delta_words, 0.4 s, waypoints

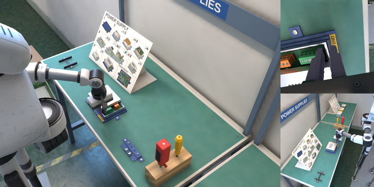R -179 1052 947, 4 100 2, -82 4 -58, 12. Base. Camera 1094, 0 70 72, 100 0 0

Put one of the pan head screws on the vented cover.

R right 9 up 55 near 11 ccw 2 B500500500
